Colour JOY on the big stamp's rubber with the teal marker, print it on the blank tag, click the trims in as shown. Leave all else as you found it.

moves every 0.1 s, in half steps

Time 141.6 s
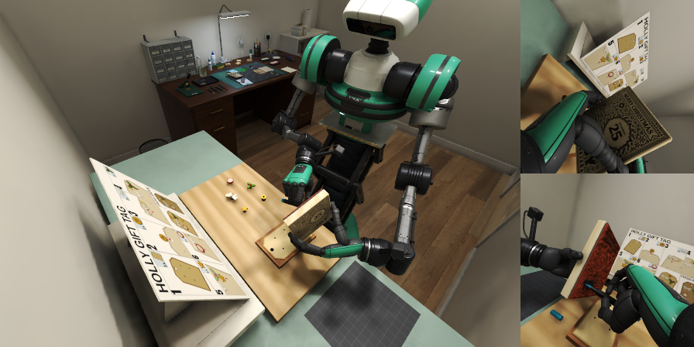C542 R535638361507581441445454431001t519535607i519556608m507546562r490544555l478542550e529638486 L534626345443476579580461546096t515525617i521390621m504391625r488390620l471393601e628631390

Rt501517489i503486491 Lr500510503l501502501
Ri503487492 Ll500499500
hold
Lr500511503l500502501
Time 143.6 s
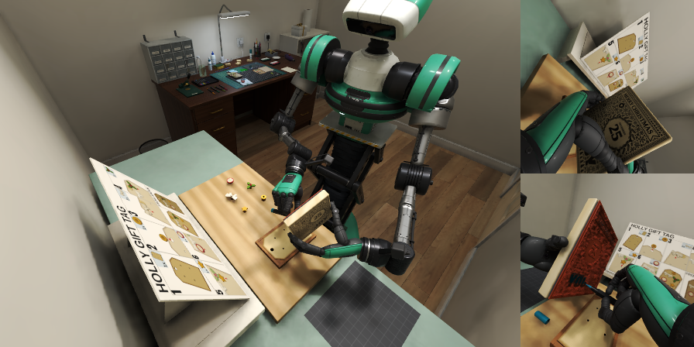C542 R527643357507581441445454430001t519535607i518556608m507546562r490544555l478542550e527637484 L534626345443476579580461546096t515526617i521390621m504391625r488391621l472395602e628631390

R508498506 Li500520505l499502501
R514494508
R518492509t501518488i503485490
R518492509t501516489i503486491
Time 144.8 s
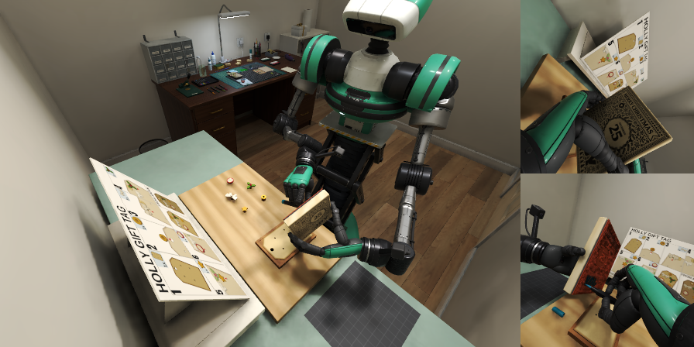C542 R536639362507581441445454431001t519535607i519556609m507546562r490544555l478542550e531639487 L534626345443476579580461546096t515526617i521390621m504391625r488391621l471396602e628631390

R496506499
R488508493
R485508490e488494496
R485506490
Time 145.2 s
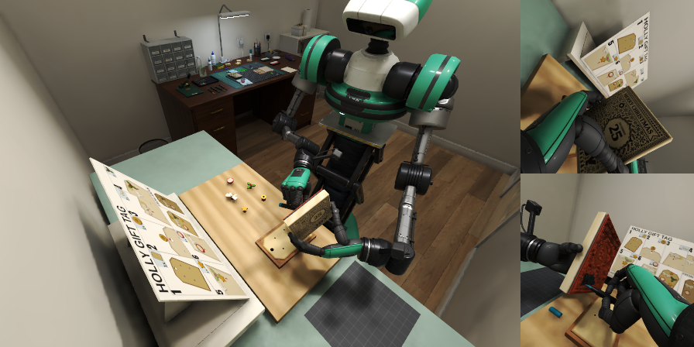C542 R533641361507581441445454431001t519535606i519556609m507546562r490544555l478542550e530639487 L534626345443476579580461546096t515526617i521390621m504391625r488391621l471396602e627631390

R483508492
R483508492
R485508490 Li500519505r501510503l500502501
R486506492
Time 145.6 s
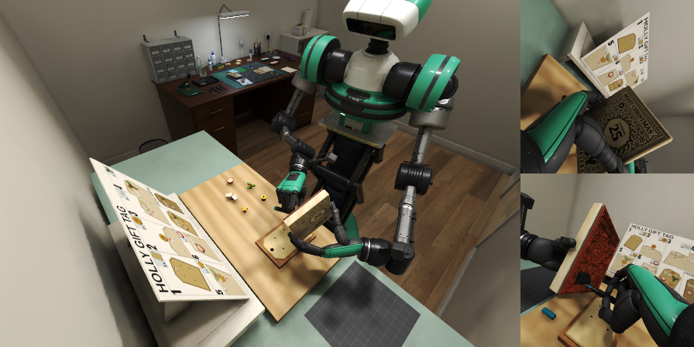C542 R530643359507581441445454431001t518535606i519556609m507546562r490544555l478542550e528638486 L534626345443476579580461546096t515526617i521390621m504391625r488391621l471396602e628632390

R486506492
R485506493
R491504495
hold
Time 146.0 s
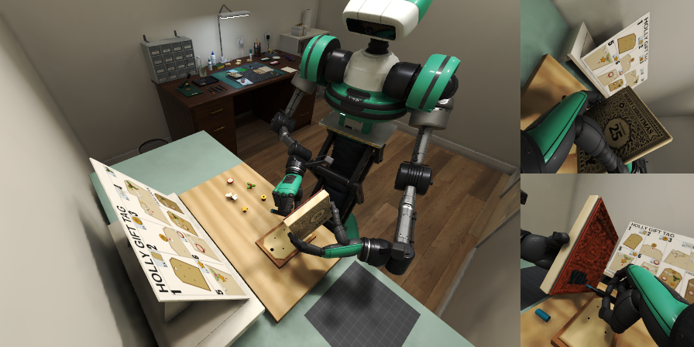C542 R527645357507581441445454430001t518535606i519556609m507546562r490544555l478542550e528637485 L534626345443476579580461546096t515526617i521390621m504391625r488391621l471396602e628632390

Rt501515491i503485490
hold
hold
hold
hold
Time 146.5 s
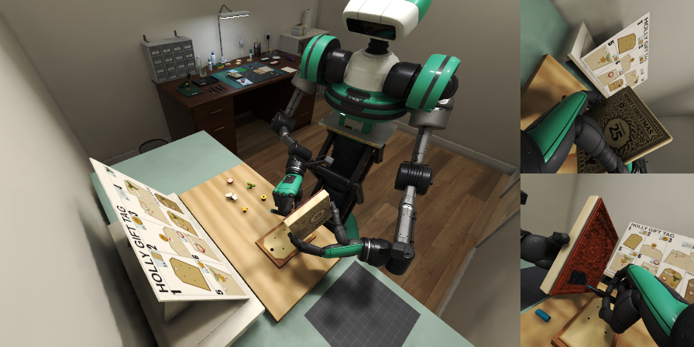C542 R527644357507581441445454431001t518535606i518556609m507546562r490544555l478542550e528637485 L534626345443476579580461546096t515526617i521390621m504391625r488391621l471396602e628632390

R500496516
R502494530
R510494536
R515494533
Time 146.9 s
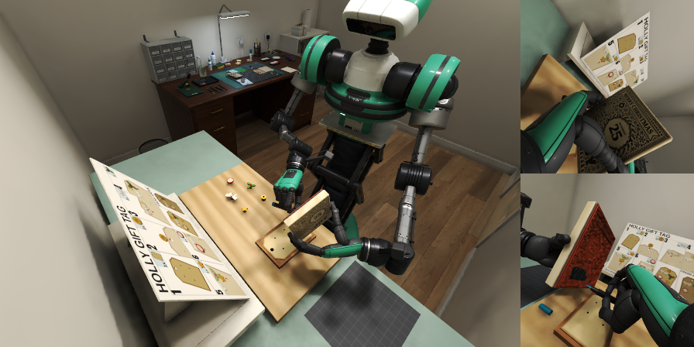C542 R529643363507581441445454431001t518535606i518556609m507546562r490544555l478542550e527638489 L534626345443476579580461546096t515526617i521390621m504391625r488391621l471397602e628632390

R512496520
hold
hold
hold
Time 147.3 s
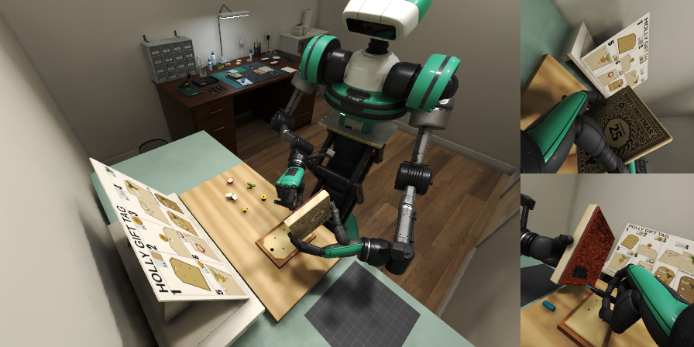C542 R530643364507581441445454431001t518535606i518556609m507546562r490544555l478542550e528639491 L534626345443476578580461546096t515526617i521390621m504391625r488391621l471397602e628632390

hold
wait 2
R490498510502502501500 L500498503496494489500
R474494523504504501500 L499498504492488478500
R453490539506508502500t501515492i504485489e470490527 L498494509486480466500
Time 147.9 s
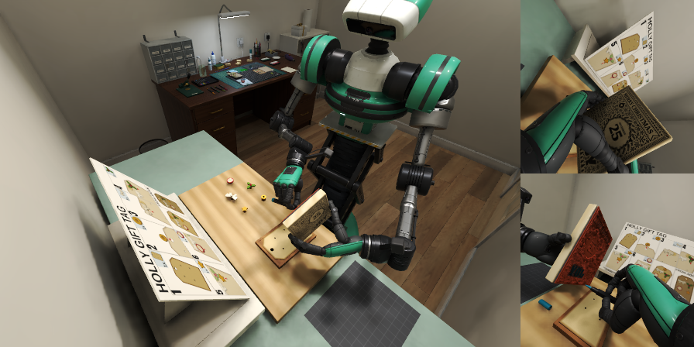C542 R527643367505582442444455431001t518535606i518556609m507546562r490544555l478542550e527639493 L533627345438483576574456551096t515525617i521390621m504391625r488391621l471397602e630633391

R435486553509510505500 L496494512482474455500
R420484561511512506500 L494494513482472449500
R415482568513514506500 L494494513482472449500
R411482570513514506500 L493494512482472452500
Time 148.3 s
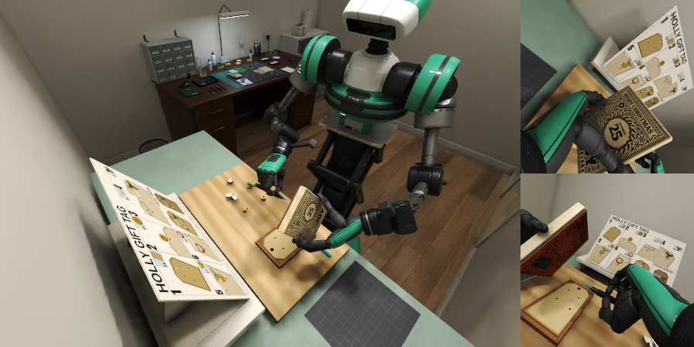C542 R513640377499585448440457432001t518535607i518556609m507546562r490544555l478542550e519635502 L532628347425513564548444568096t515525617i521390621m504391625r488391621l471397602e640633389

R411482570513514506500t501518489i504482486e458470549 L493496512482472452500
R417486565512514504500e464468545 L490500512482472449500
R428486555512512504500 L490504512482472449500
R447490540507508503500t501515492i503485489 L490510510482472449500
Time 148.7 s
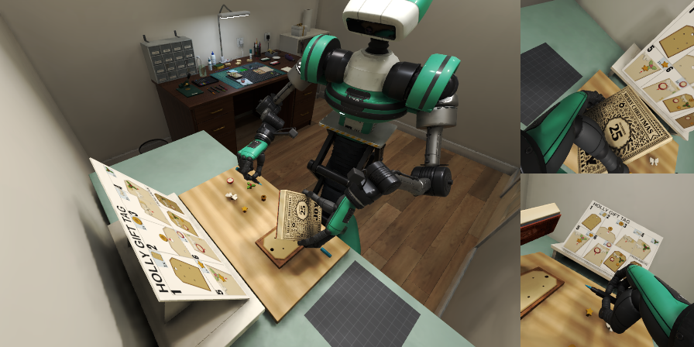C542 R493637393490590457434462435001t518535607i519556609m507546562r490544555l478542550e511629511 L530630349426554541506445584096t516525617i521390621m504391625r488391621l471397602e637628384

R467492525506506502500 L488516511482472449500
R486496512 L488522511482472449500
R495498503 L487524513483472451500
L486528512483472451500
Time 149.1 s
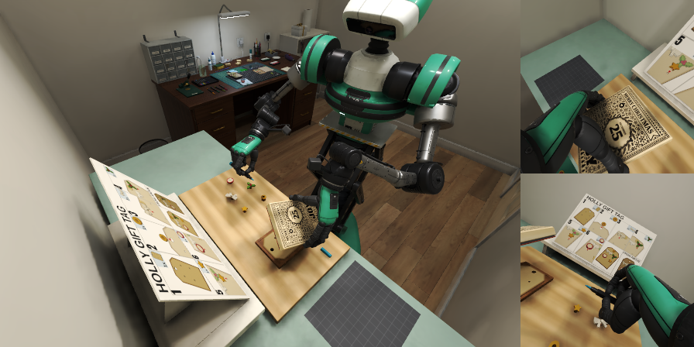C542 R488636397488591460433463436001t518535607i519556609m507546562r490544555l478542550e510628513 L528635350446582517470462588096t516525617i521390621m504391625r488391621l471397603e624622381

L484530513482472449500
L484538513482472449500e417454508
L484552513484474453500t503470504i500515504m499513498r499501500l501497498e421456516
L491560505488480464500t503467503i500513502m499510497e440476524
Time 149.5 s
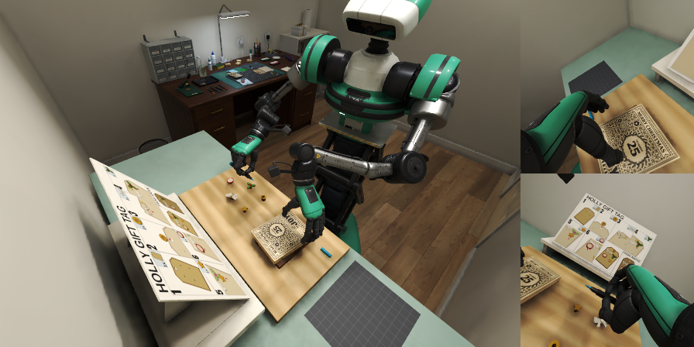C542 R488636397488591460433463436001t518535607i519556609m507546562r490544555l478542550e510628513 L526644352477597495443491582075t513501624i521410627m505411627r488400624l472397603e606613383

R500498500 L495552503494490482500t502511499i500497498m499500498r499499498l501500500e467496522
L502528501498496493500t500520499i500488497m500501500
Lt500514498i501491498m500505501r500502499
Lt500499499i500502499m500505500r500504500l499501501
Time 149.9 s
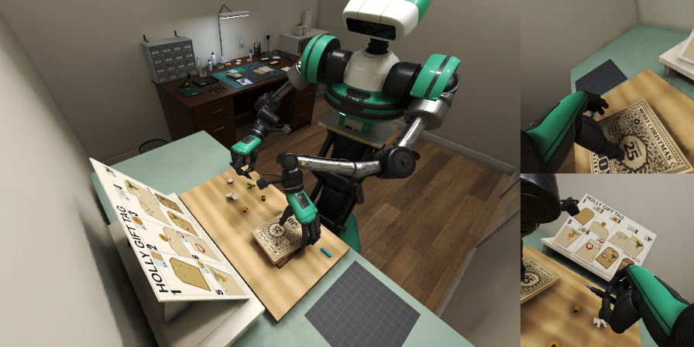C542 R488636397488591460433463436001t518535607i519556609m507546562r490544555l478542550e510628513 L526651352486599491439499579078t515504625i521407626m504417625r487400622l473397602e602613386

Lt500498499i500504500m500505500r500505500
L500500500500500500500t500497500i500505500m500505500r500504500
Lt500495500i500505500r500504500l500501501
Lm500505500r500505500
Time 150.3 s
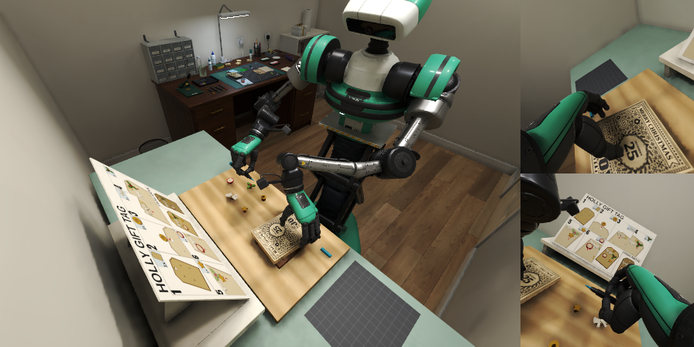C542 R488636397488591460433463436001t518535607i519556609m507546562r490544555l478542550e510628513 L526651352486599491439499579066t515499625i521413625m504423625r488406622l472397603e602613386

Lt500496500i500505500m500505500r500505500
Lt500496500i500505500m500505500r500505500l500504502
Lt500496500i500505500m500505500r500505500l500504502
Lt500496500i500505500m500505500r500505500l500504502
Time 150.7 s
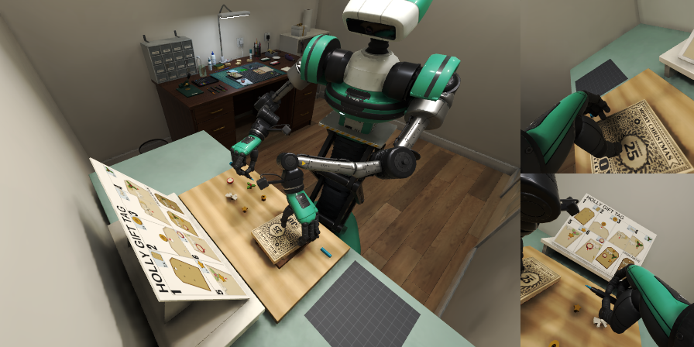C542 R488636397488591460433463436001t518535607i519556609m507546562r490544555l478542550e510628513 L526651352486599491439498579054t515494625i521420625m504430625r488412622l472403606e602613386

Lt500496500i500505500m500505500r500505500l500505502
Lt500496500i500505500m500505500r500505500l500505502
Lt500496500i500505500m500505500r500505500l500503501
Lt500496500i500505500m500505500r500505500l500505501
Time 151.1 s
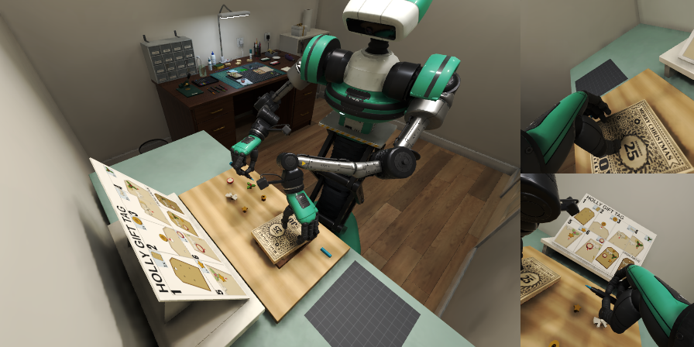C542 R488636397488591460433463436001t518535607i519556609m507546562r490544555l478542550e510628513 L526651352486599491439498579043t515489625i521426625m504436625r488419622l472408608e602613386

Lt500495500i500505500m500505500r500505500l500508501
Lt500495500i500505500m500505500r500505500l500507501
Lt500495500i500505500m500505500r500505500l500506500
Lt500495500i500505500m500505500r500505500l500505500
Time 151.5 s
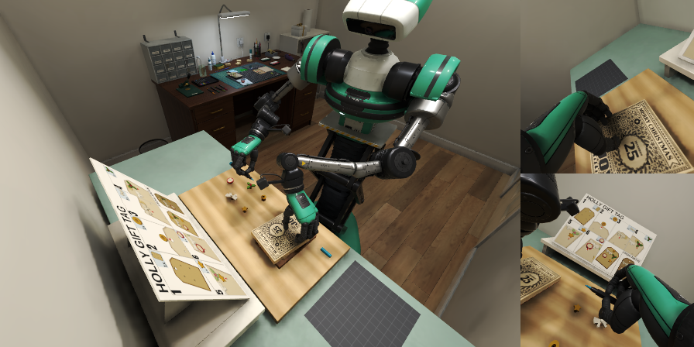C542 R488636397488591460433463436001t518535607i519556609m507546562r490544555l478542550e510628513 L526651352486599491439498579031t515483625i521432625m504442625r488425622l473417609e602613386

Lt500495500i500505500m500505500r500505500l500505500
Lt500495500i500505500m500505500r500505500l500505500
Lt500494500i500505500m500504500r500505500l500505500
Lt500494500i500505500r500505500l500505500
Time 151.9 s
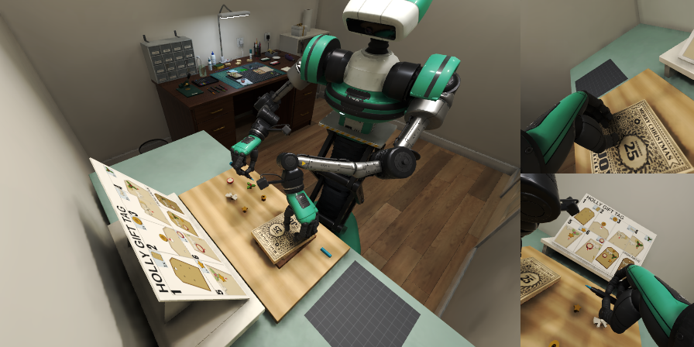C542 R488636397488591460433463436001t518535607i519556609m507546562r490544555l478542550e510628513 L526651352486599491439498579019t515477625i521439626m504448626r488431622l473424609e602613386

Lt500494500i500505500r500505500l500505500
Lt500494500i500506500r500505500l500505500
Lt500494500i500506500r500505500l500505500
Lt500494500i500506500r500505500l500505500
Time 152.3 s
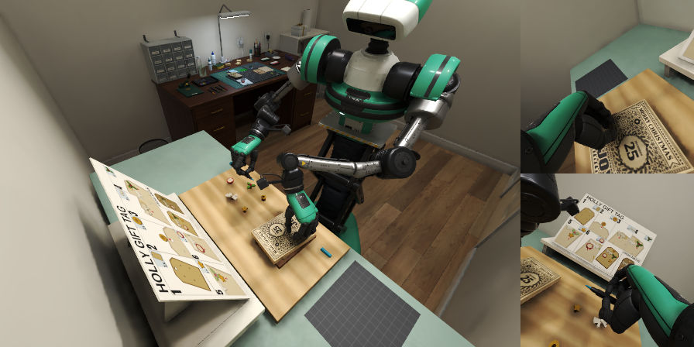C542 R488636397488591460433463436001t518535607i519556609m507546562r490544555l478542550e510628513 L526651352486599491439498579007t515470625i521445626m504449625r488438622l473430609e602613386

Lt500494500r500505500l500505500
Lt499500500i500492500m500489500r500499500l500505500
L497498503t499507500i500483501m500484500r500492500l500497500
L495498503500500497500t500513499i500482499m500484499r500486500l500490500
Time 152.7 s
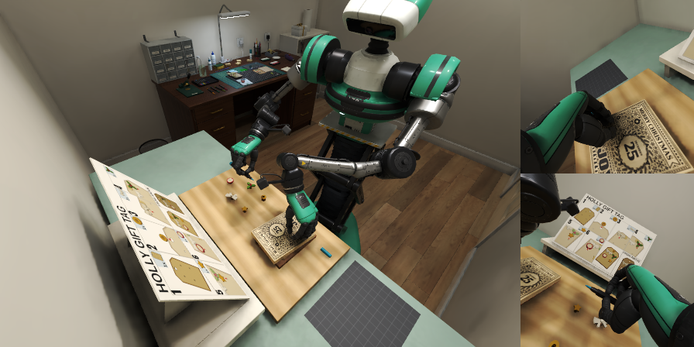C542 R488636397488591460433463436001t518535607i519556608m507546562r490544555l478542550e510628513 L526651352486599491439498579013t515468625i521440626m504440625r488438622l473435609e602613386

L495500503501502496500t500516500i500482499m500482500r500485500l500486500
L495500503t500518500i500483499m500481500r500483500l500485500
L493500505500502497500t500518500i500482500m500481500r500484500l500484499
L493498505500502497500t500518500i500482500m500482500r500482500l500484497
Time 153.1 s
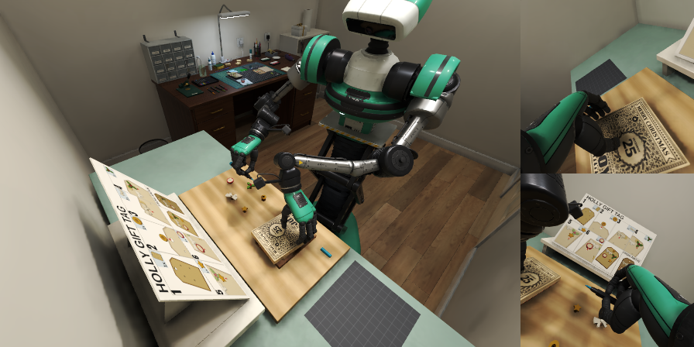C542 R488636397488591460433463436001t518535607i519556608m507546562r490544555l478542550e510628513 L525651353489599492440500580057t515489625i521417626m504417625r488417622l473414609e600612387

L493498505501502496500t500518500i500482500m500483500r500483499l499486495
L493500505t500517498i500484499m500483500r500483499l499487494
L492500504500502497500t500516495i500484495m500483497r500483497l500487493
L492500504500502497500t500516493i500485492m500483493r500483494l500485490
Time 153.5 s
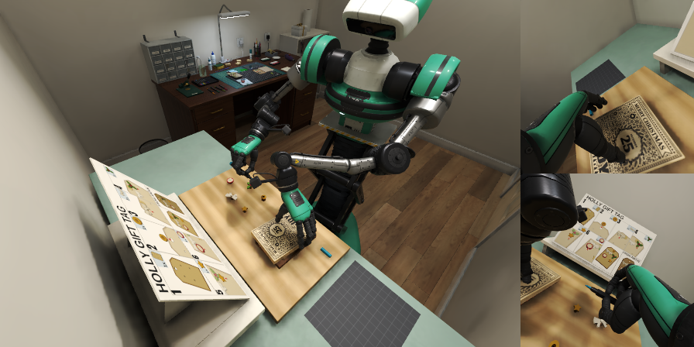C542 R488636397488591460433463436001t518535607i519556608m507546562r490544555l478542550e510628513 L523651354491599492441501581096t515511623i521395624m504394625r488394621l472396602e598610388

L493500505501502496500t499517491i500483489m500484490r500486492l499485488
L493498505t499516490i500484489m500485490r500487491
L493498505501500496500t499510493m500490493r500490493
L493500505501502496500t501505495r500493495l499495495e489486501
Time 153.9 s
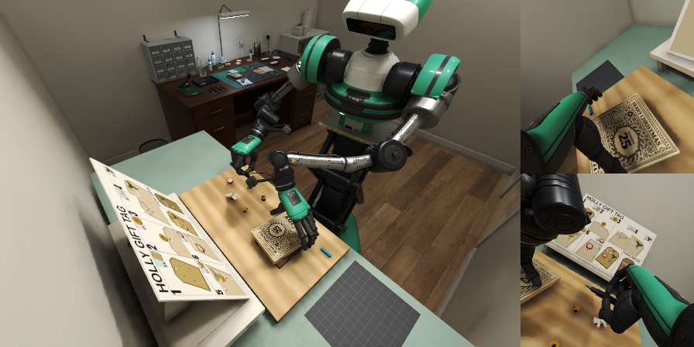C542 R488636397488591460433463436001t518535607i519556608m507546562r490544555l478542550e510628513 L522651355493600493442502581096t514530613i521376612m504376614r487378612l471383592e595609390

L493500505500502497500i500499499l499495495e491484498
L492500504500502497500e490484500
L493500505501502496500e488486503
L493498505e489486501
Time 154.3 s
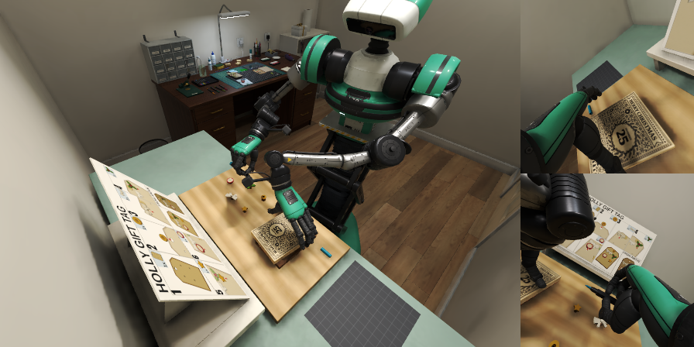C542 R488636397488591460433463436001t518535607i519556608m507546562r490544555l478542550e510628513 L521651356497600493443504582096t515533610i521374611m504374612r487373608l470378587e593605390

L493498505500500497500e490486502
R500498500 L493500505500502497500e489488504
L495500503501502496500e489486504
L495498503e490488502
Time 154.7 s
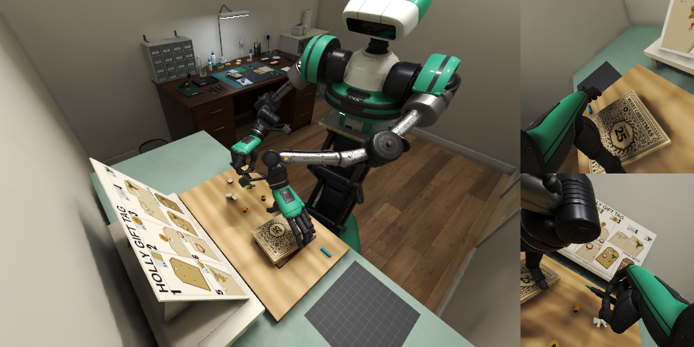C542 R488636397488591460433463436001t518535607i519556608m507546562r490544555l478542550e510628513 L519651357499600493444506583096t515533610i521374610m504374612r487373608l470378587e591602391

L495498503e493490502
Le497494500
hold
hold
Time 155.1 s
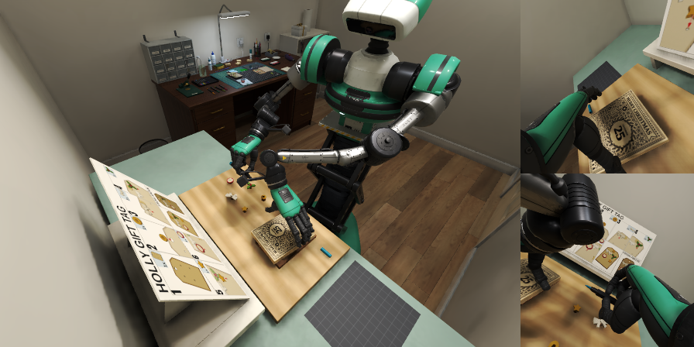C542 R488636397488591460433463436001t518535607i519556608m507546562r490544555l478542550e510628513 L519651357500600493444506583096t515533610i521374610m504374612r487373608l470378587e590601391

hold
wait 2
L501512498501502498500
L504524498e500496497
L504534498e500494497
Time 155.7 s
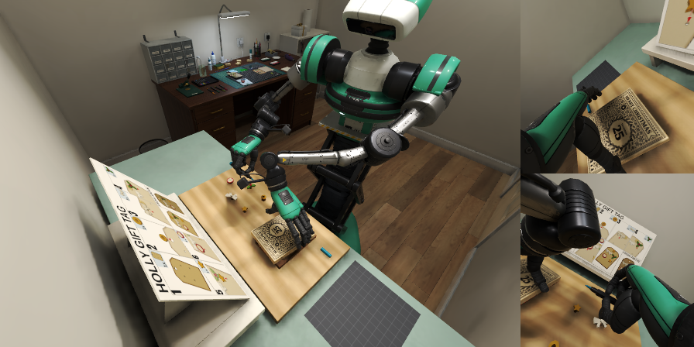C542 R488636397488591460433463436001t518535607i519556608m507546562r490544555l478542550e510628513 L519654357501600494445506583096t515533610i521374610m504374612r487373608l470378587e590601391

L503534497e497496500
L500534500e495500503
L500528500e495498503
L500516500e497498503
